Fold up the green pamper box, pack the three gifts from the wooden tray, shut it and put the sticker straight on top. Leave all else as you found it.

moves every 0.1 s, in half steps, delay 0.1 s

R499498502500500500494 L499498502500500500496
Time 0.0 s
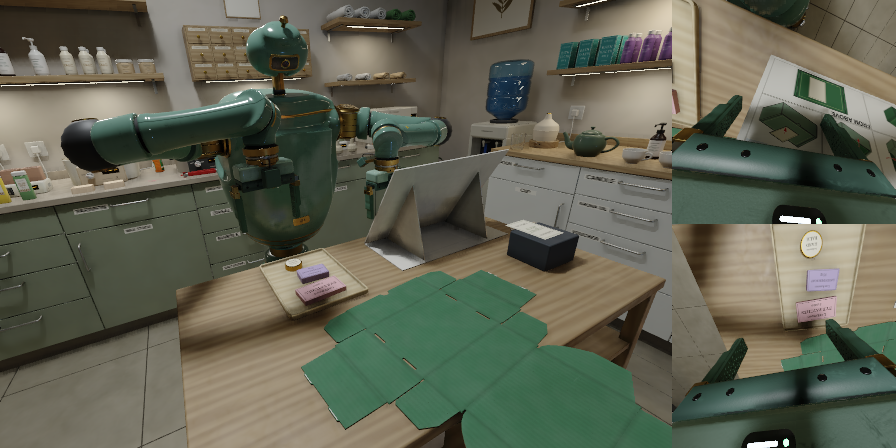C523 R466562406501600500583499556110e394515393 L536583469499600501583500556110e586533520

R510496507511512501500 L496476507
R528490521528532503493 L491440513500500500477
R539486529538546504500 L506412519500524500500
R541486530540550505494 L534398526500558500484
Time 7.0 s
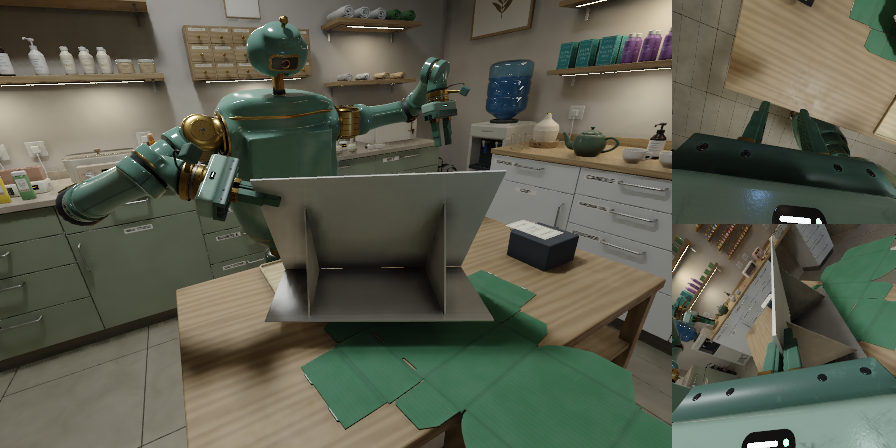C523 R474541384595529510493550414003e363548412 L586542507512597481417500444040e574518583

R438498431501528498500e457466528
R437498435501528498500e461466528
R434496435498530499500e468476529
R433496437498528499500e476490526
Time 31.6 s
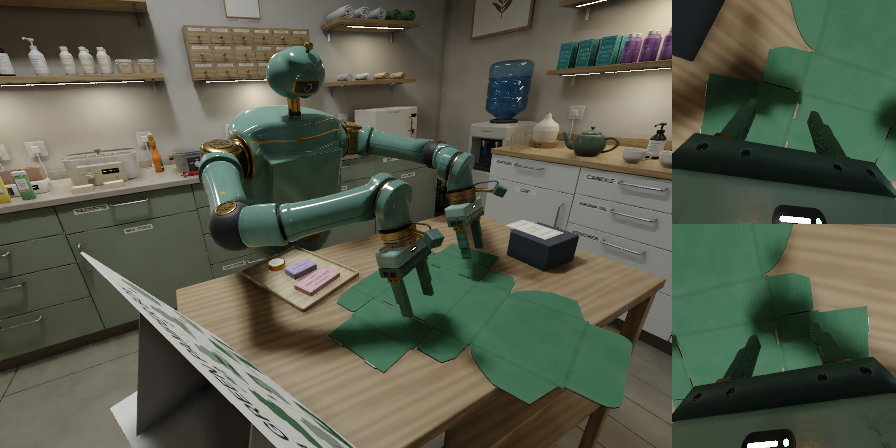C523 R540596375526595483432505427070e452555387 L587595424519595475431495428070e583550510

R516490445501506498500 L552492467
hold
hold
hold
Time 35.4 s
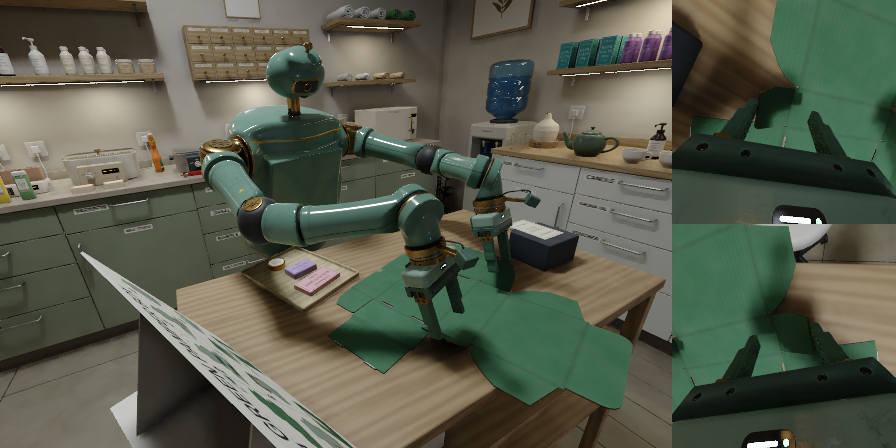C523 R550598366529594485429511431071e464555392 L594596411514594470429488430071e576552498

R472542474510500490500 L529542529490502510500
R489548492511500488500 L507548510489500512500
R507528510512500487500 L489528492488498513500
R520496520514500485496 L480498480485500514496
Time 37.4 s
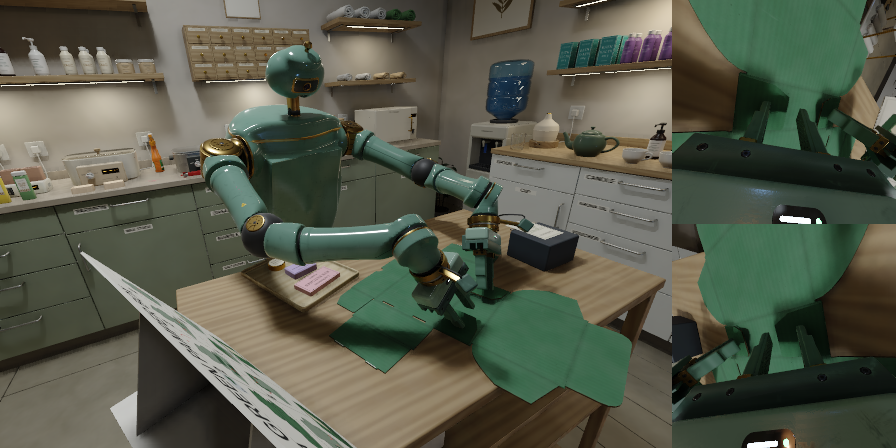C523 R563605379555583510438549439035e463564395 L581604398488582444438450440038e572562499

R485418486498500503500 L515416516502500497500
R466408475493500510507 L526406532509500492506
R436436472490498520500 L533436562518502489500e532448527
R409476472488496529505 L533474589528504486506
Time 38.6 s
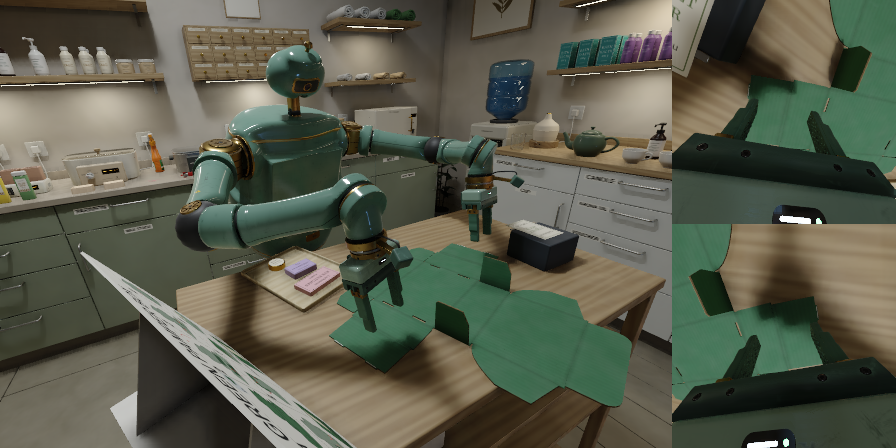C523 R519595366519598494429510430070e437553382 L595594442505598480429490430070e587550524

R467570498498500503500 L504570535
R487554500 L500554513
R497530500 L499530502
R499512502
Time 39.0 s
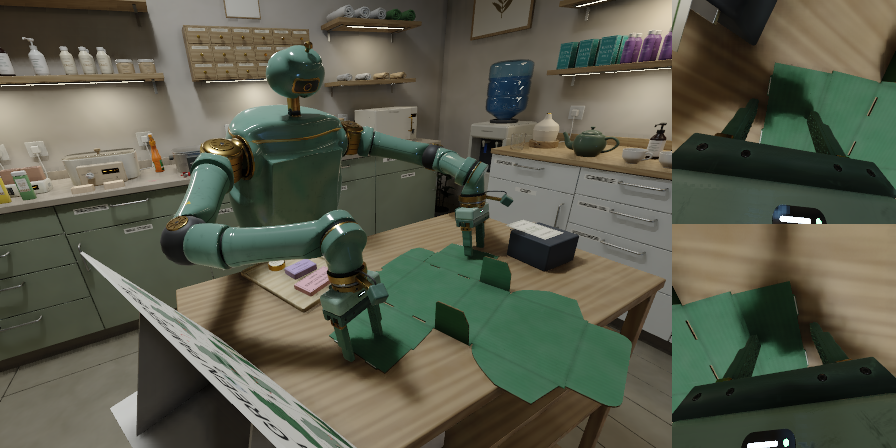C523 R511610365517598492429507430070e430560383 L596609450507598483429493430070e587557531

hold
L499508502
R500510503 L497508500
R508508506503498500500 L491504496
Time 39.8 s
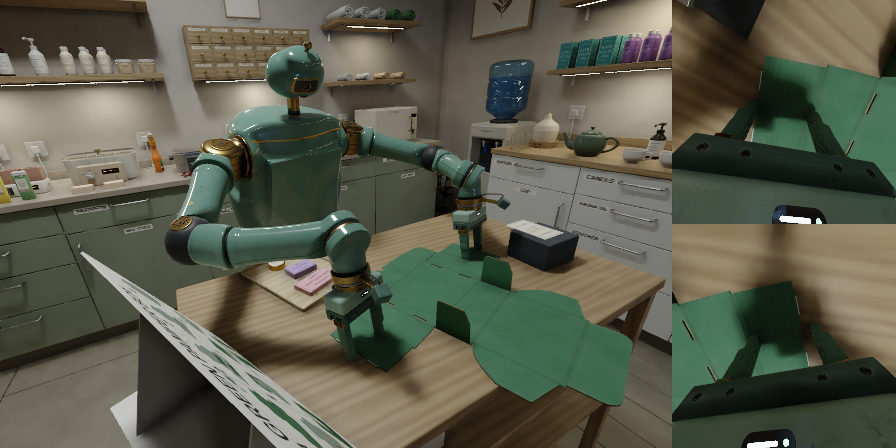C523 R513610366515598492429505429070e432560384 L594609449509598483429494430070e587557530

L494502495
hold
hold
R506500502494498505500 L496498495508500493500
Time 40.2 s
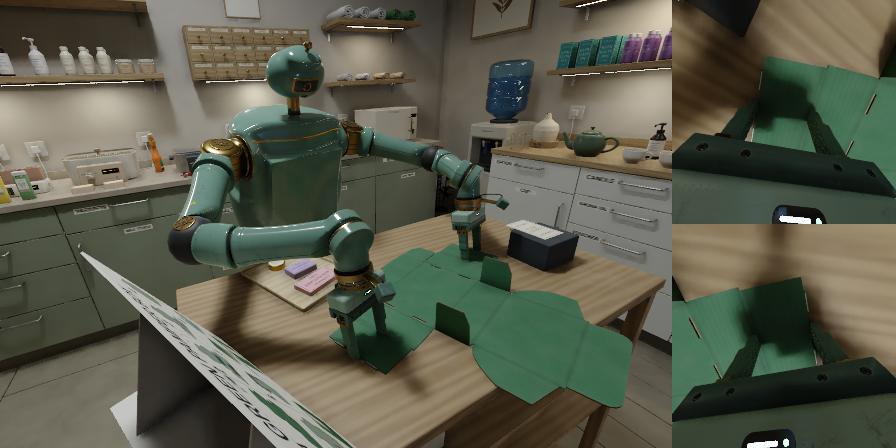C523 R513610367515598492429505429071e433560384 L593609448509598483429494429070e587557529

R506494499486498512500 L495492494514500488500
R507486500 L493482492509500492500
R508478506498500503500 L492472491502500497500
R510466513501500498500 L488464489499500502500
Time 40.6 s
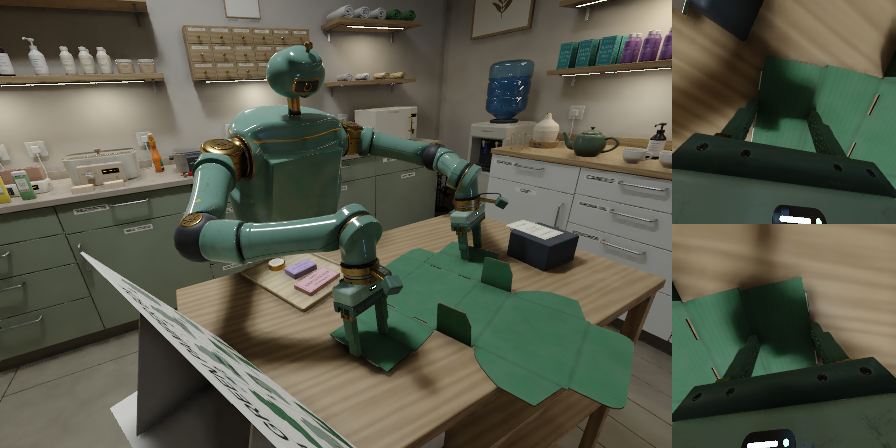C523 R514608366509598485430496429071e437558384 L593607448515598490429504429071e586555525

R517456518504500495500 L484458485496500505500
R520456523509500492500 L477458480491500508500
R520464520512498487500 L480464483488500513500
R495490496520498480500 L505490506480500520500
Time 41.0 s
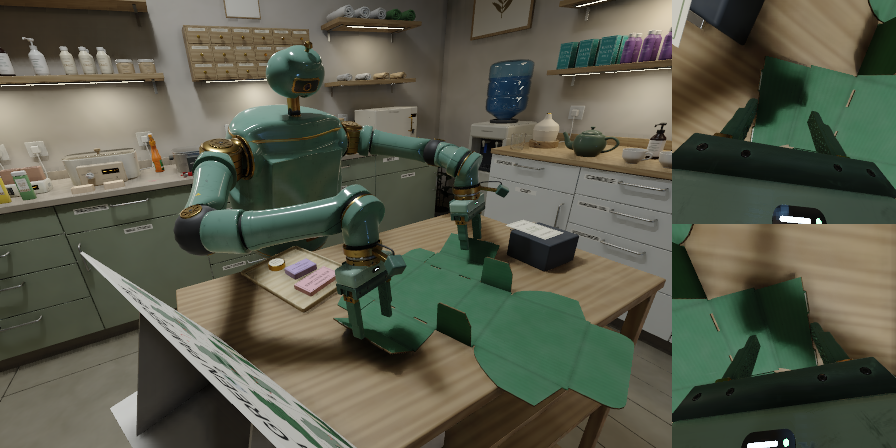C523 R517599369512599488430500429071e438554383 L590598445512598487430499429070e587551523

R463518465525500476500 L537518535475500524500
R469540472521500478500 L531542533479500522500
R489546492515500484500 L509548512485500516500
R508524509514500485500 L490526490486500515500
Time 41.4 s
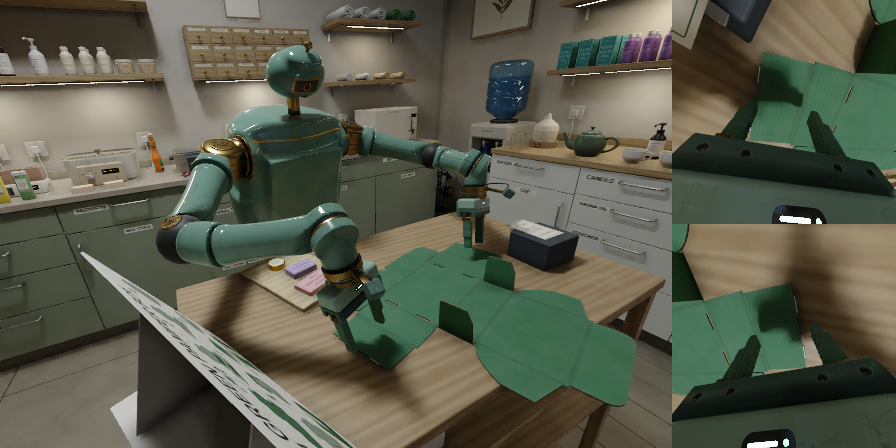C523 R512605365527596503432521430070e429559383 L594604449497596473431478431070e588556535

R520492520514500485500 L480492480485500514500
R524464525511500488500 L474464478487500510500e504488498
R524452525509500492500 L474450478491500508500
R525454526506500495500 L475452476494500505500
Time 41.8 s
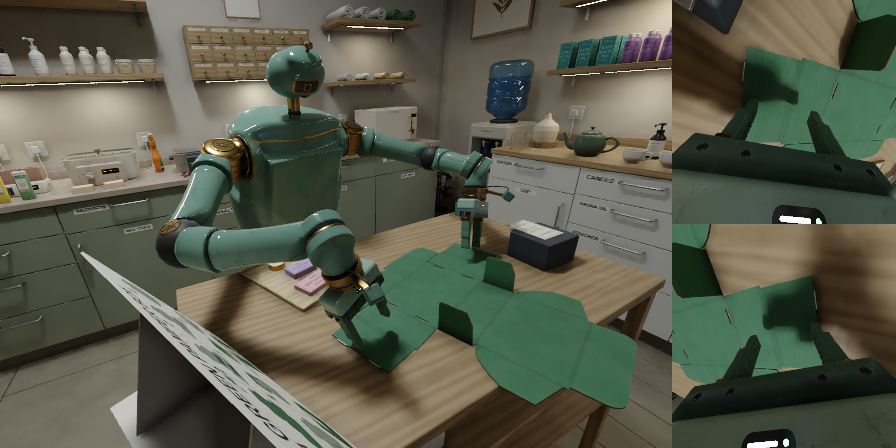C523 R517602369536593512434534433070e428561384 L590601445489592464434466434070e587558536

R520464523 L480464480
R490486493495500504500 L508488509505500496500
R460506463490500510500 L536506539510500490500
R453508460486502515500 L538508546514500485500
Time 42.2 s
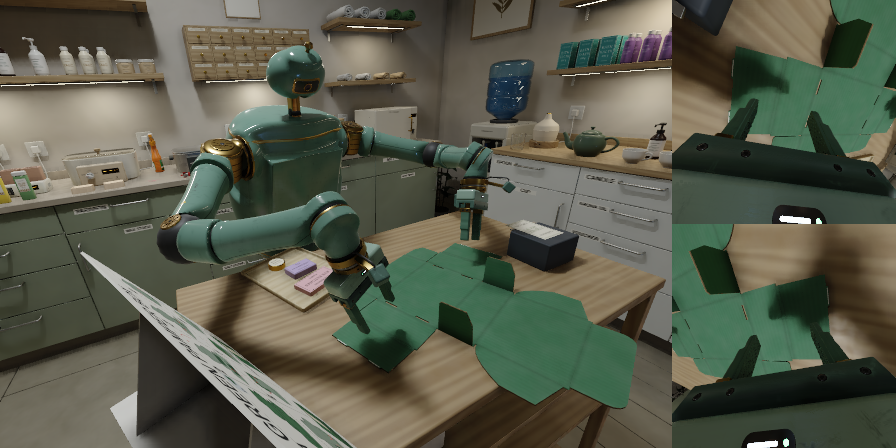C523 R517596370535593511434533433070e429558383 L590596444489593464434467433070e588555534

R461496479482500517500 L523496540518500483500
R479472512482500517500 L492470521518500483500
R493454540486500515500 L461452506515500486500
R495466566493500512500 L432464504513500492500
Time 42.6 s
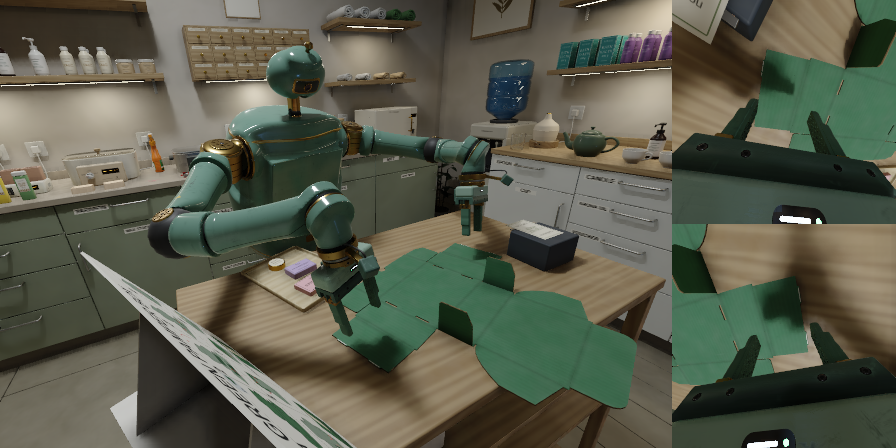C523 R511593368524597500431517430070e427555382 L592592451500597475430483430070e589551536

R493490587499500512500 L414490508511500498500
R490502594502498511500 L407502511512502501500
R491506593502498511500 L407504511512502501500
R491522583502498511500 L417520508509502502500
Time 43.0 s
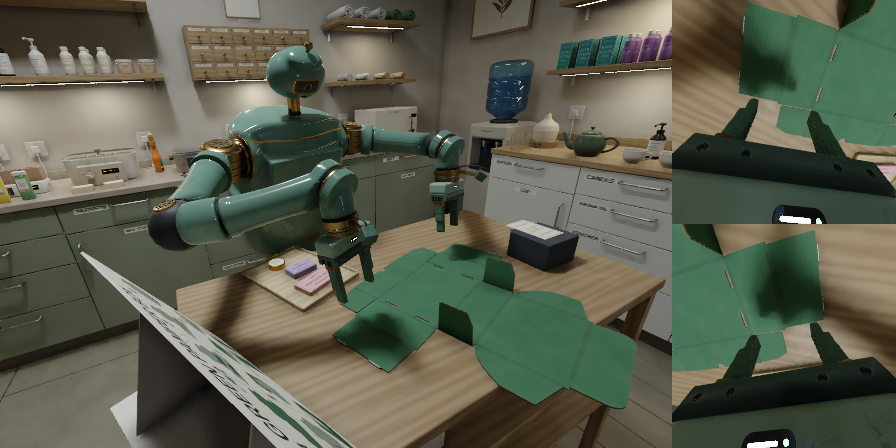C523 R509591386516599497430509429070e428551381 L574590453502599484430490430070e589546531

R493542570503500510500 L431542506508500503500
R498566543 L458566503
R500580517 L483580500
R499570504 L496570499500502500500
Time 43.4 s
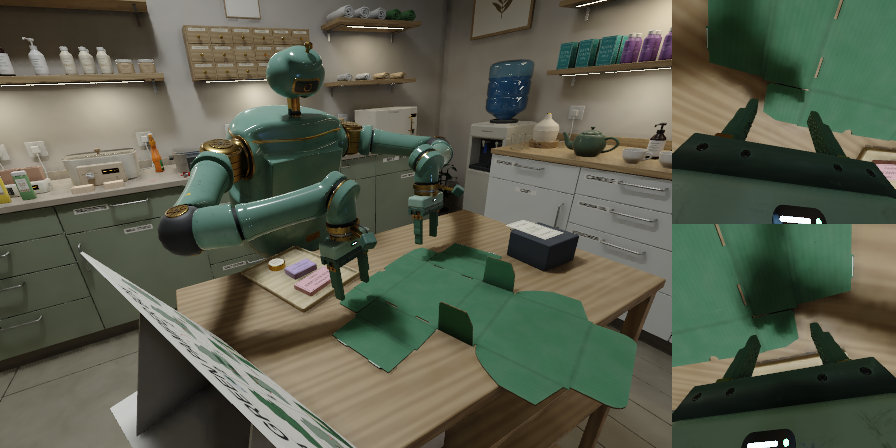C523 R508602398510599498430506429070e432554382 L562601454501599489430493429070e588549526

R500550503 L499550502
R498524503 L499526502
R499512502
hold
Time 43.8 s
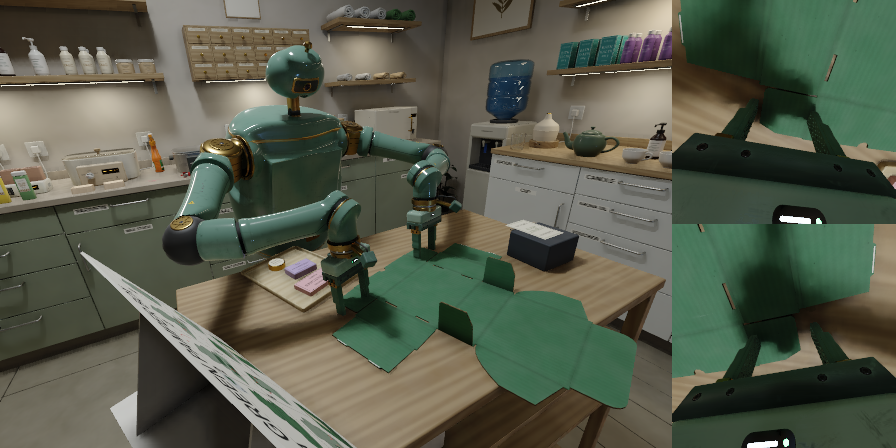C523 R508610398511599498430506429070e431560383 L562609454502599489429493430069e587556526

hold
R513508512 L504504495
R524504521504502498500 L507502490499502502500
R528504523 L504502485
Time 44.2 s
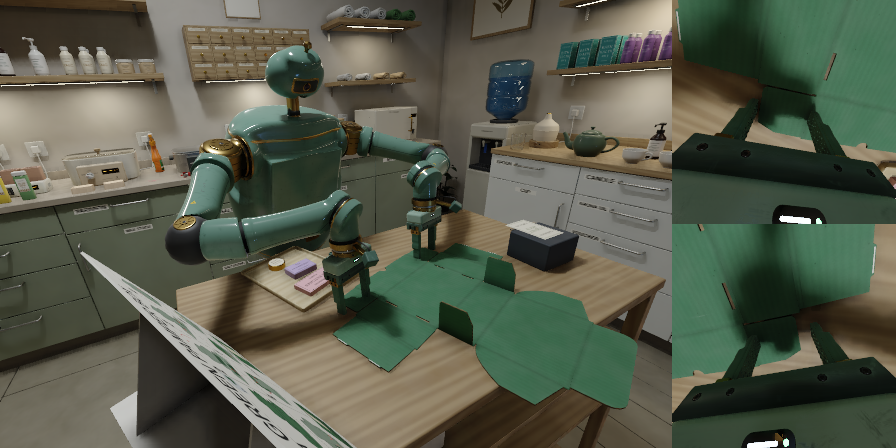C523 R509610399509600497429505429071e433560383 L562609453502599490429494430070e587556526

R521504518 L498502486
R513504510502500497500 L494502491
hold
R508504506 L496502495
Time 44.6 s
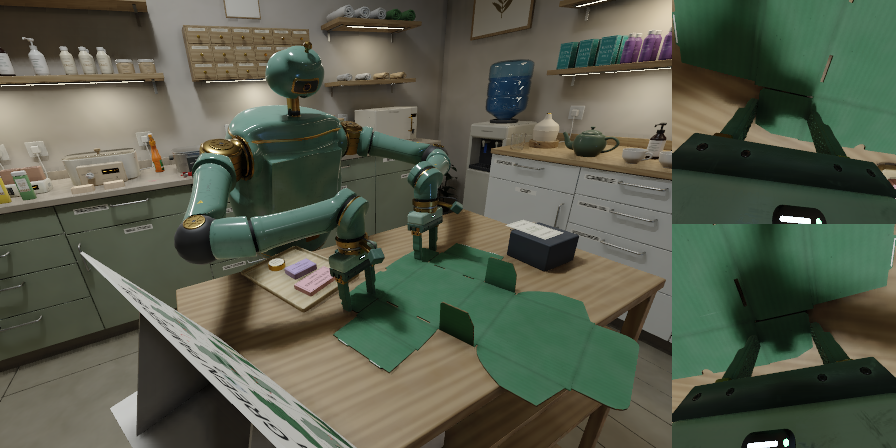C523 R512610401509600497428504430071e437560384 L562609452503599490429495430071e586556524

hold
L496502495499502502500
R506500502495498504500 L498500493506502495500
R507496498487498510500 L499494492511502488500
R507488500 L497484490
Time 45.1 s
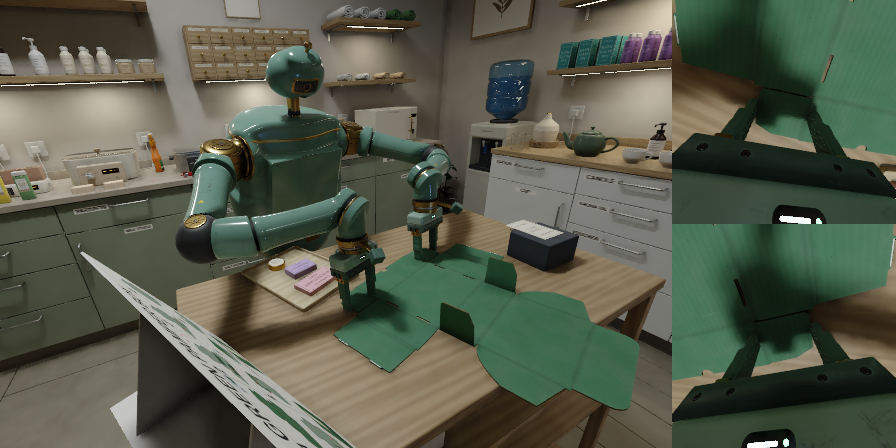C523 R512610401507600495428502430071e438559384 L562609452505600493429498430071e586555522

R508478506501500498500 L494474491497502500500
R512464511510500490500 L487462490490500510500
R515456516516500485500 L482454487485500516500
R520456523519500482500 L477456480481502518500
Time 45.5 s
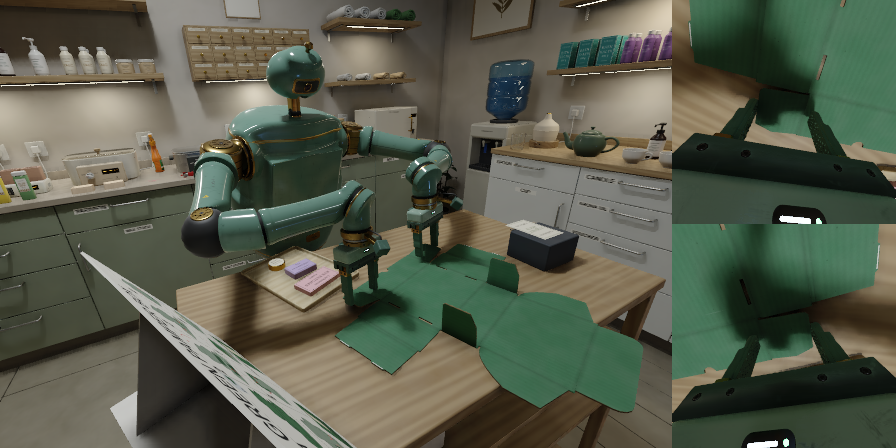C523 R513605401506600493429500430072e440556383 L562604450506600494429500430071e586551520

R519462522519498482500 L479464482481500518500
R494490498515498486500 L505490506485500516500
R468522473511500488500 L531522533490500513500
R471540476511502488500 L528542529490500510500
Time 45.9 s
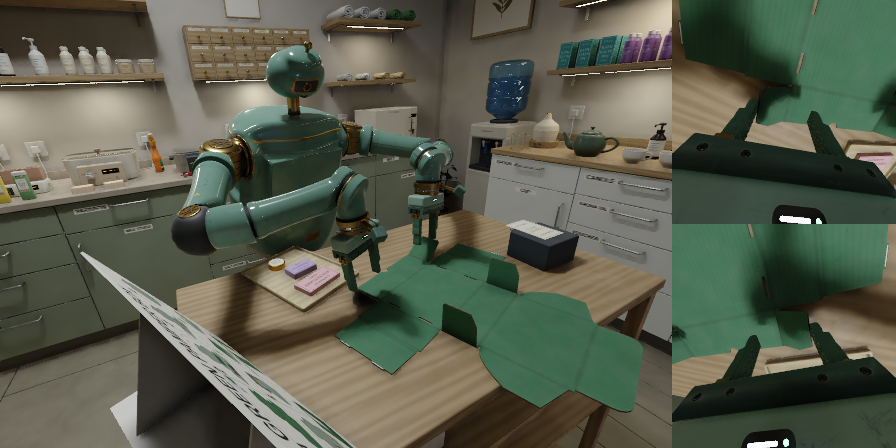C523 R514598402516599505430515430070e435555383 L560598449495598483429485431070e587551526

R489548492511500488500 L507548510490500510500
R510530510512500487500 L489530492488500513500
R522496521514500485496 L478498479484500515496
R527460528515500484500 L472460474482500517500
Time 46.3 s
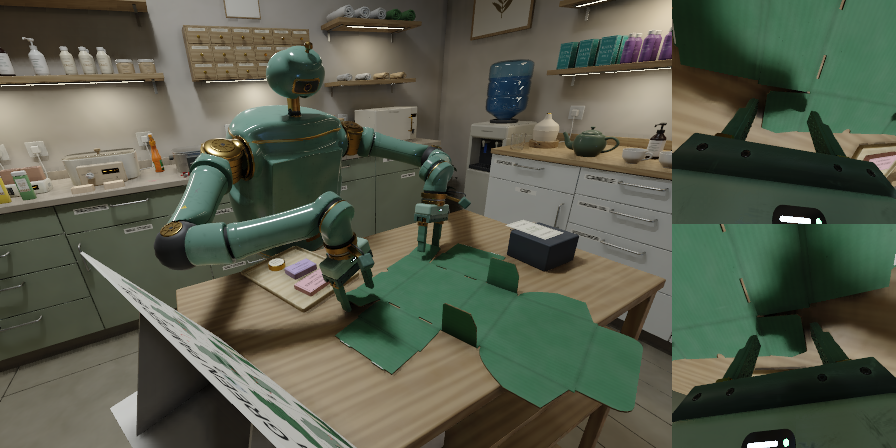C523 R512607400525596513431527432070e426563384 L563606452487596475431473433070e587559535

R533442537518500483487 L463440470484500518489
R539454539512500487500 L459452465489500512500
R540472537506500492488 L460472463492500507488
R534494535505500494500 L465494467494500505500
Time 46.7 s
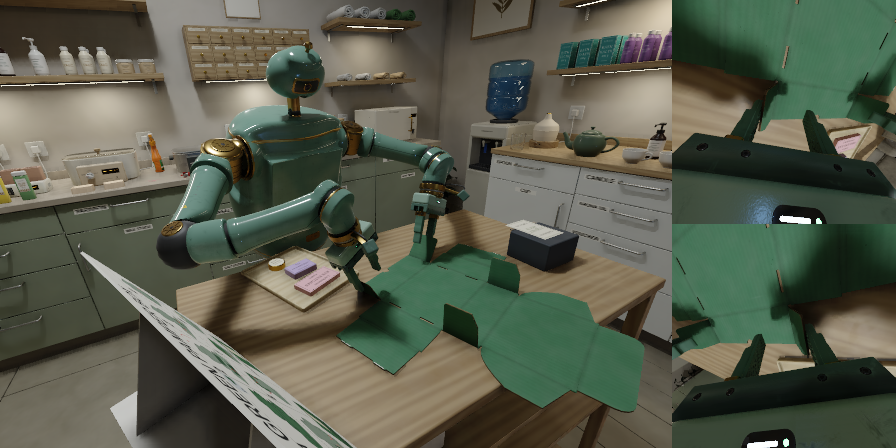C523 R518597406535591522435540436056e429562384 L556597445477591465435459436056e587558533

R531510533506500495494 L467510471494500505493
R527524528508500493500 L471522476494500508500
R523530522506500492500 L476530479494500508500
R517532518505500494500 L482532484494500505500
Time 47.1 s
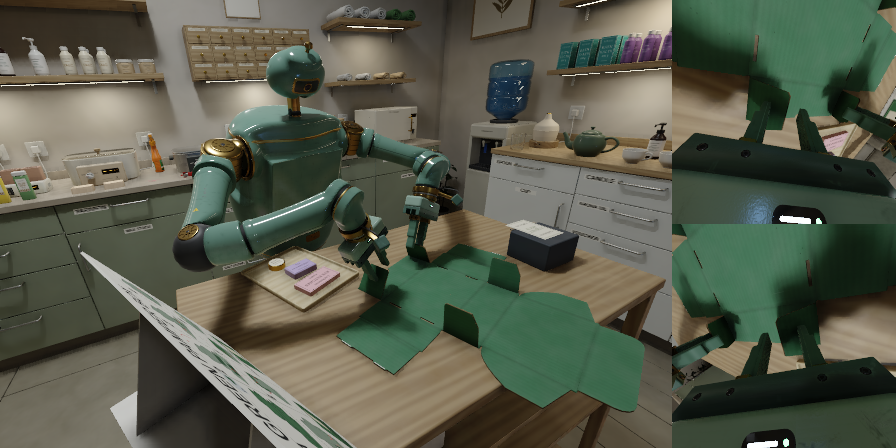C523 R525599413538589526437546438038e434565385 L549598439473588462437454438038e585561527

R510530513 L488530489
R506526509501500498500 L492524494
R504518505501500498497 L495518496499500502500
R500510503501500498497 L497510498
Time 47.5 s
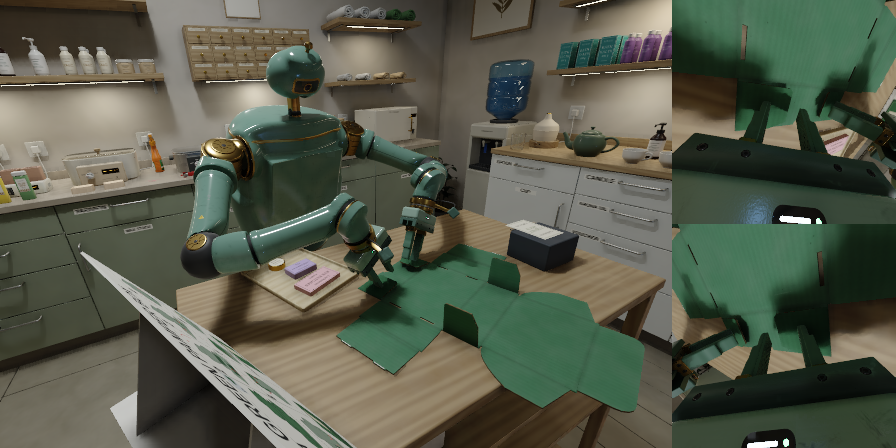C523 R528605416541587528438549439038e435570388 L547604436471587459438451439038e583567526

R502504504 L498502499500500500497
R500480503 L499478502
R497450500502500501509 L500448503499500502509
R485418486498500503500 L515418514502500497500
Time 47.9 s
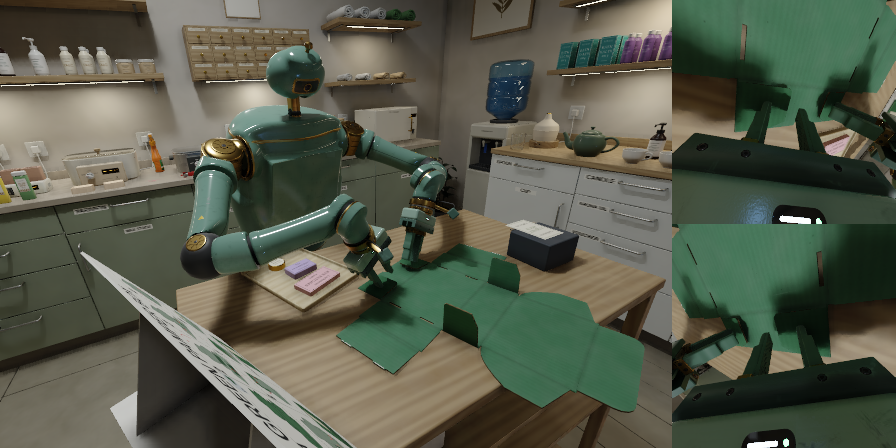C523 R528604416541587528438549439035e435570387 L546603436471587459438451439035e583566526

R473408470491500508510 L532408527509500492510
R467438438482502514500 L563438532513498482500
R464474411475502516506 L591474533516498475506
R464490398471502518500 L604492535519498472500
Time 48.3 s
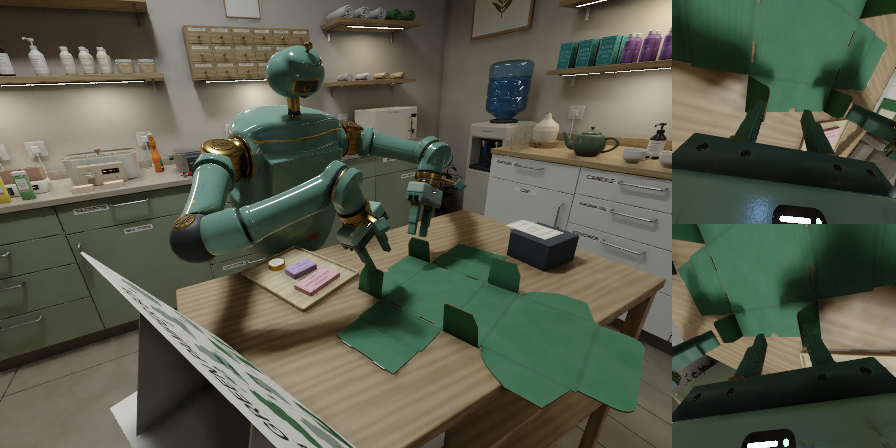C523 R523588409536591522435541436050e434557383 L554587440478590464435458437050e587554527

R463492395471502518506 L607496534518498469506
R466504398472502517500 L603506529516498472500
R474520401476502515504 L598520523515498476504
R484540408484500511500 L591540515512498484500
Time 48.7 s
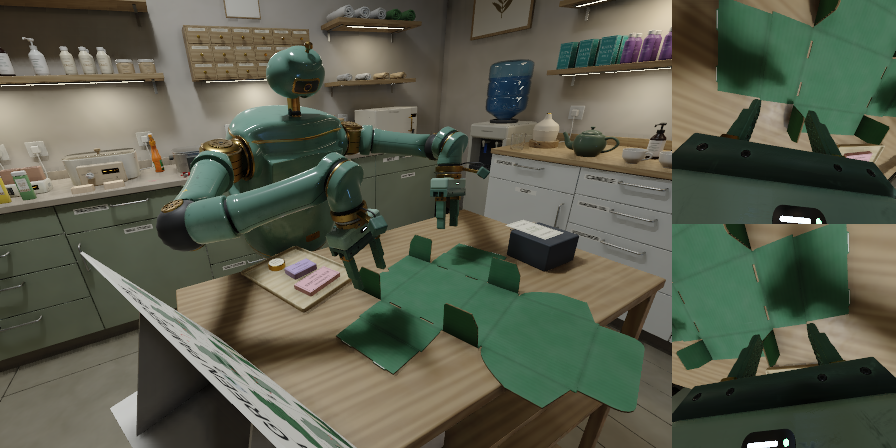C523 R516588386524597502431519431062e432551381 L576587447497597475429481432062e589547530

R491556416490500507504 L586558509508500489504
R494568431492500507500 L569570504506500492500
R496574445494500505500 L556576502505500494500
R497568468 L532570501
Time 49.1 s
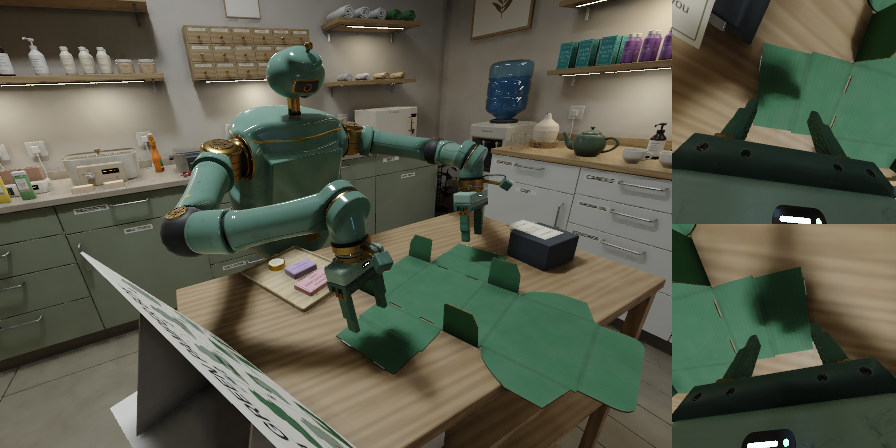C523 R514599369518598494430509430070e433555382 L594598449506598482428491431070e588552530

R498554489 L510554503
R498530499 L500530503
R499510502 L499510502
hold
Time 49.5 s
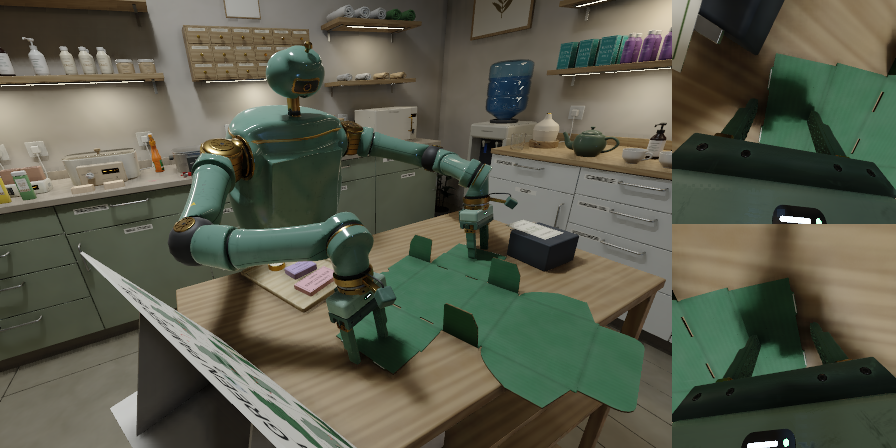C523 R514610364517598492430507429070e434560384 L599609449508598482428493431070e587557530

hold
R510506503 L499506492
R522504507 L496502482
R526504509 L494502478
